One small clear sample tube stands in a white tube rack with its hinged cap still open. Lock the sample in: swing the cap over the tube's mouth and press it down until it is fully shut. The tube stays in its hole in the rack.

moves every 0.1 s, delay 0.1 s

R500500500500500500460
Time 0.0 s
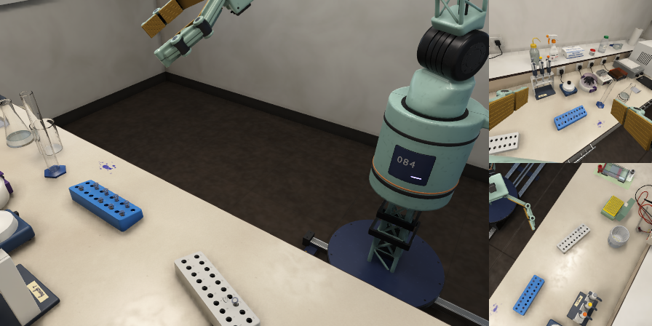C535 R454556431421555472467500594176e602432490

R502505495502498499460
R505514488506495497460
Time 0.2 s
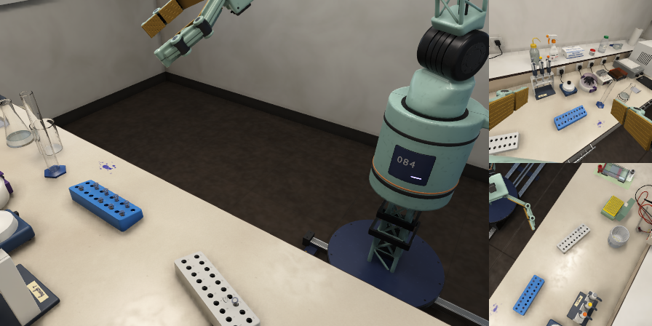C535 R454556431422555472466500594175e602432490

R507521483508493495460
R508523480508492494460
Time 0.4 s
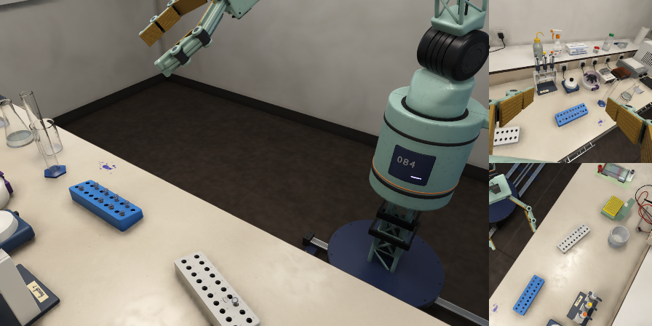C535 R455560427424559472462496592151e601433489

R508523480509491493460
R507519482507491494460
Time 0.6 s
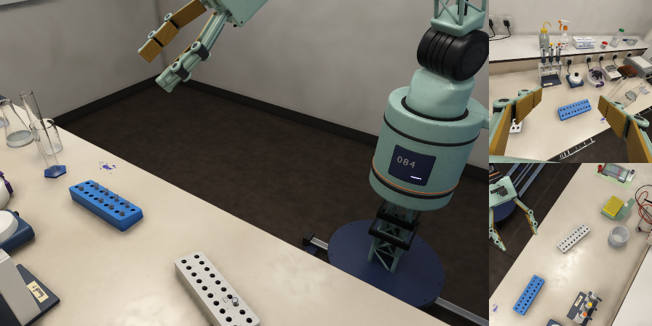C535 R457565423429564471456491589122e598434486

R505512487504494496460
R504506491502496498460
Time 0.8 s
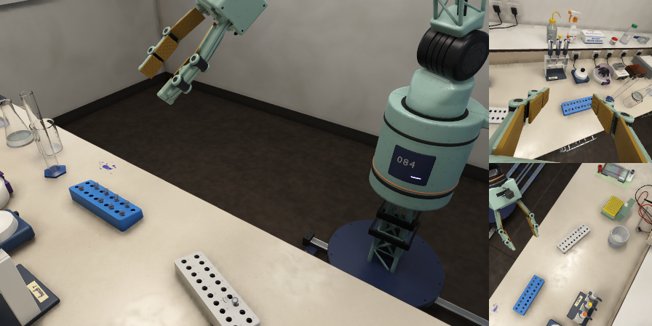C535 R458570420433568470450489586093e596435484

R503505491502496498460
R503508492502496497460
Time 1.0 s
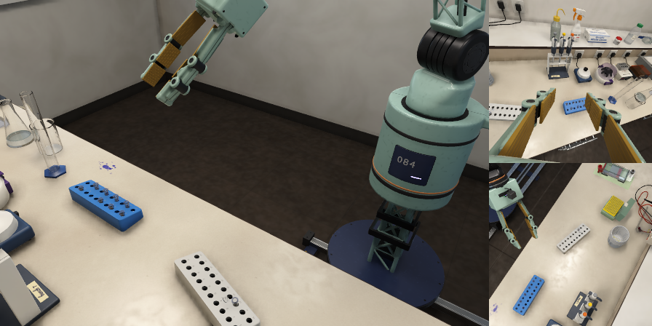C535 R459571418435570470448488584064e595435484

R503508493502496497460
R503507492502496498460
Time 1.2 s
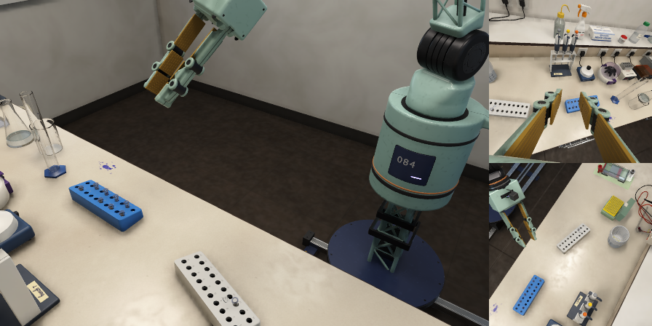C535 R459573417437572469445488583035e594436483

R503507491502496498472
R503506492501496498500
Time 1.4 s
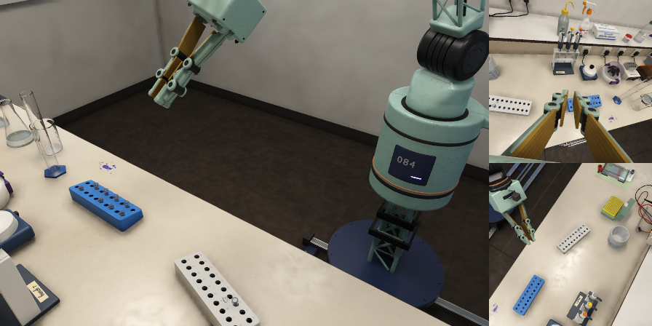C535 R460575415439573469443487581006e592437482

R504510489502494497500
R507518483503490496500
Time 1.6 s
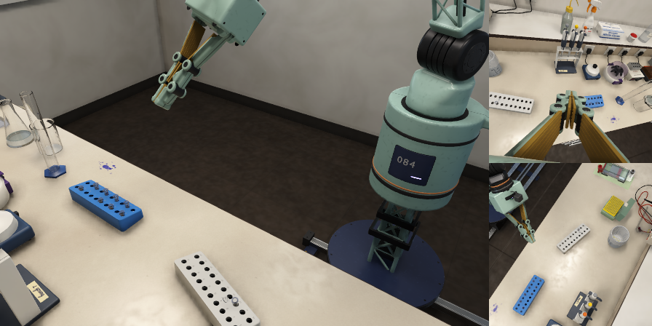C535 R461576414442575468440487579000e591437481

R509524478503488494500
R510527475503486493500
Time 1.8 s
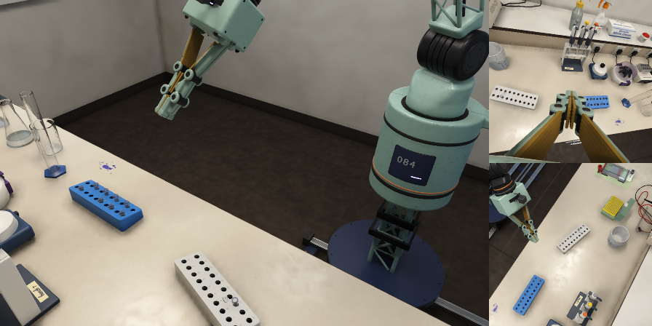C535 R463582409447578466433487573000e589439480

R512530471502482493500
R512534468500480493500
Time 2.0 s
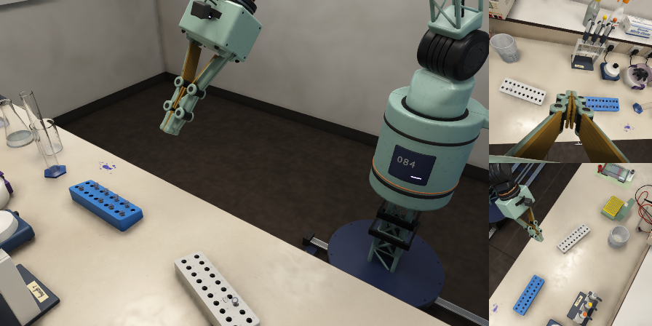C535 R465588404455581462425488565000e584441477

R512535468498479493500
R512535467495479494500
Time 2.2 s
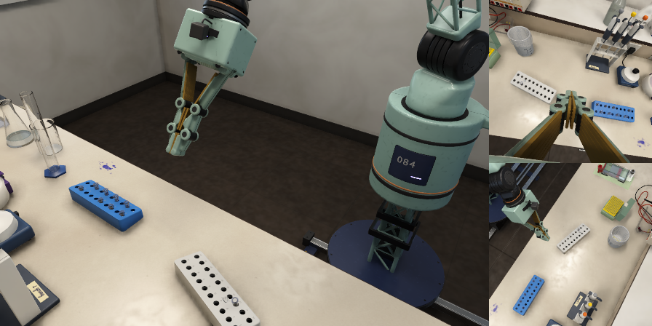C535 R468595397465583457416492553000e578445474

R513537467493479494500
R513536467491479495500
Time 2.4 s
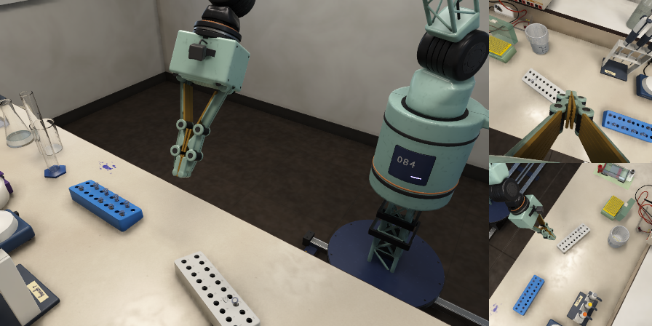C535 R471603389476583450408497539000e570450471

R513536468489480497500
R513536468487481498500
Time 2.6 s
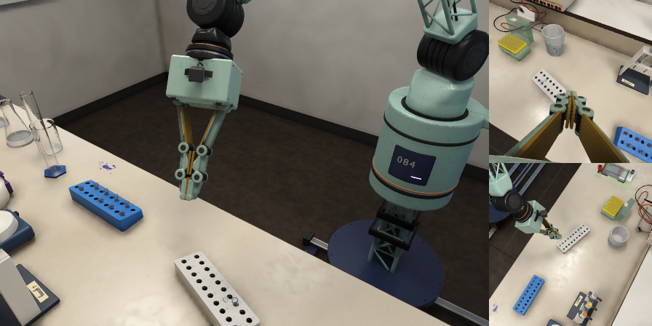C535 R474611382487581442403502525000e561457467

R513536468485483500500
R512535470484485501500
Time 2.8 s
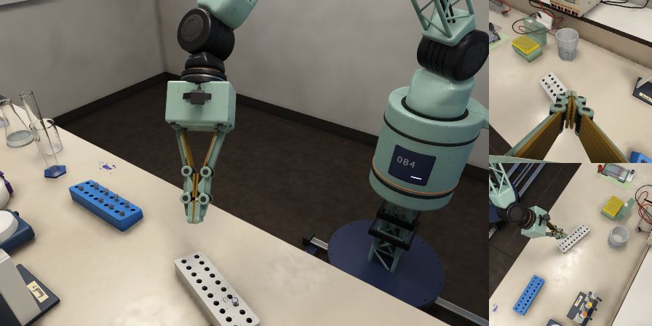C535 R477619375496575434401505511000e552465464

R511532473484487502500
R509527477486490502500
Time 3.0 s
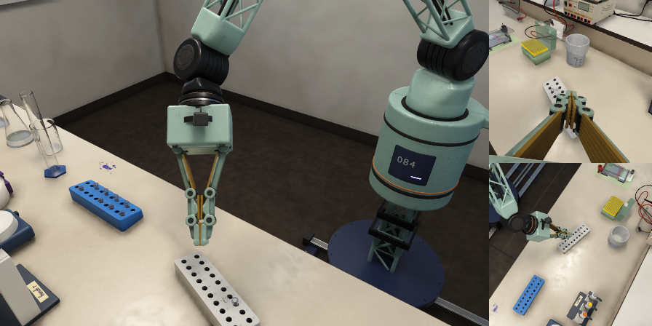C535 R479627368503568427400504499000e544473461

R507520484489493502500
R505512490493496502500
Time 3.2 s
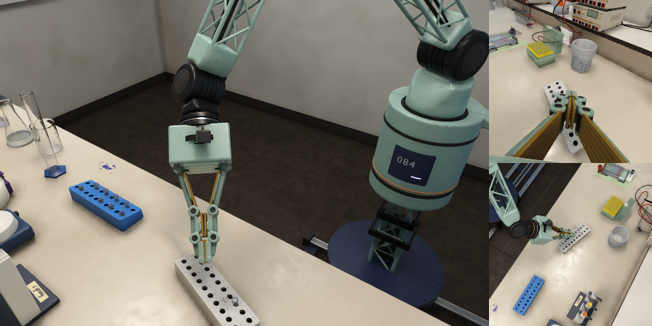C535 R481632363507561421400502492000e537482458

hold
R501501500
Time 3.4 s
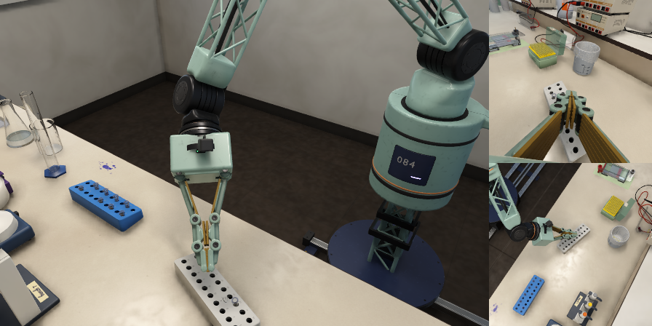C535 R482634361508558419401500490000e534486457

R500501501499500500500
hold
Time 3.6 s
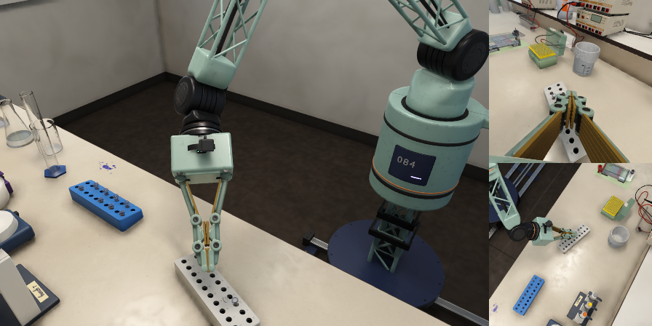C535 R482634362508558419401500490000e534486457

hold
R501505490
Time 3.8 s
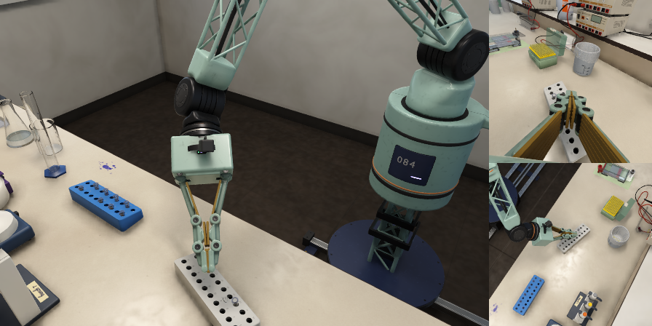C535 R482634362508557418401499490000e533487457

R502511479
R503515476
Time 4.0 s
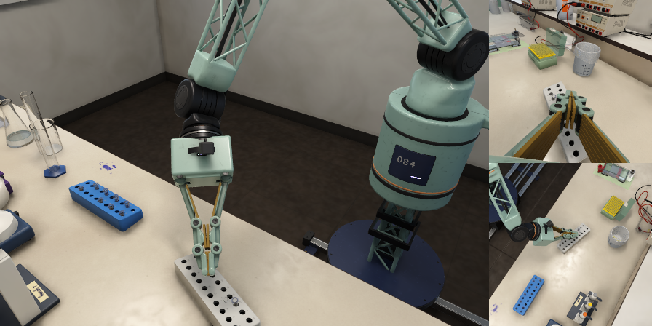C535 R482636359508557419401500490000e533487456

R503514481
R504511487
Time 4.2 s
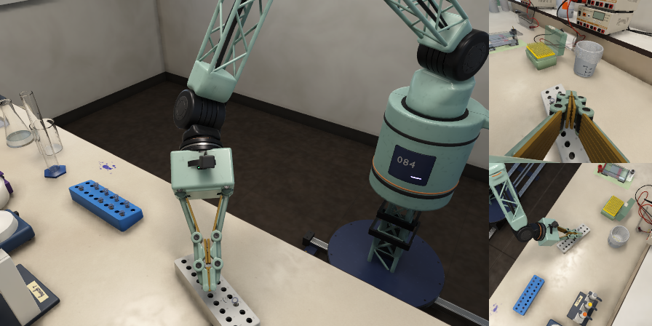C535 R483639354509558419401500489000e533490452

R505508491
R506503498
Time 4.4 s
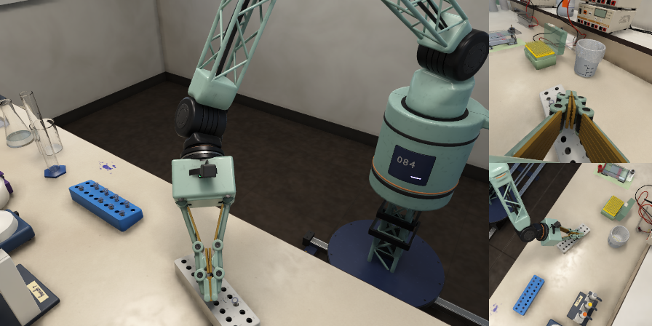C535 R484641351509557419401500489000e532493449

R507500501
R509497502
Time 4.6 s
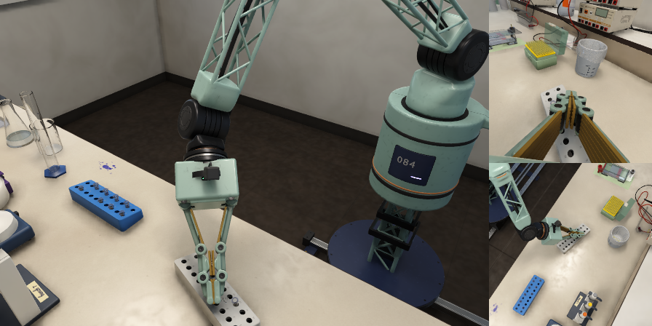C535 R485642351508557418401500490000e533493448

R510495502
R511495502
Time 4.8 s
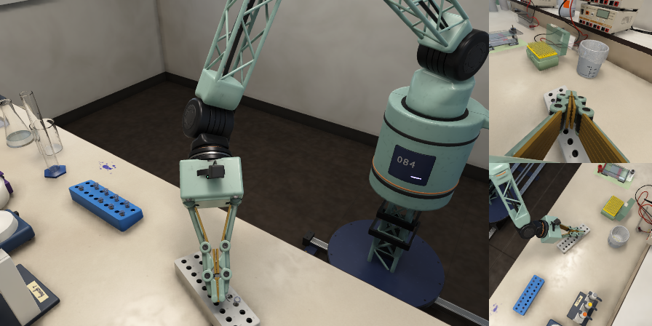C535 R487641351508557418400500490000e533492448

R513496502
R516500502
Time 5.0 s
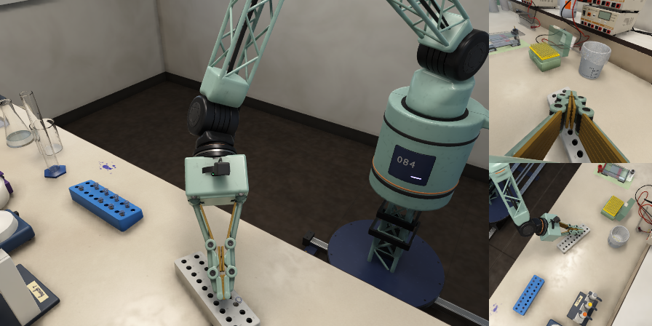C535 R490640352508557418400499490000e535490449

R518503502
R517503502
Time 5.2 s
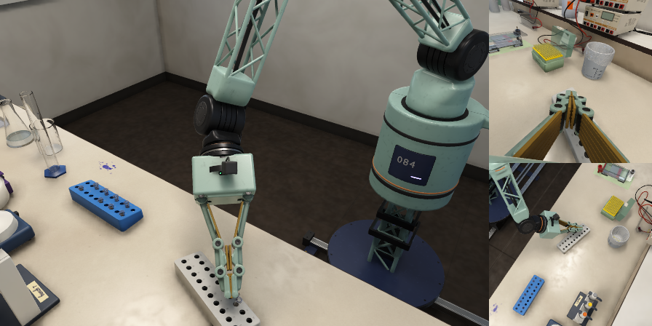C535 R494640352508557418400499490000e536488448

R517502502
R516501502
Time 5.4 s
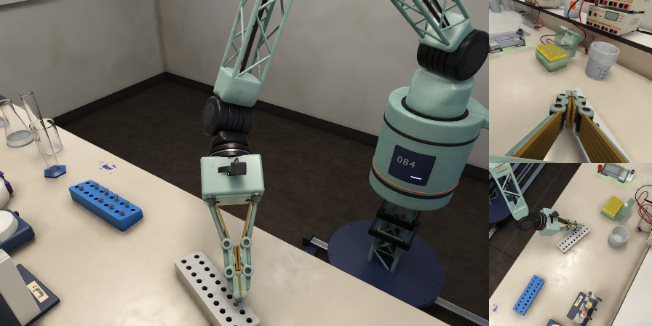C535 R497641352507557418400499490000e537487448

R516501502
R509504501
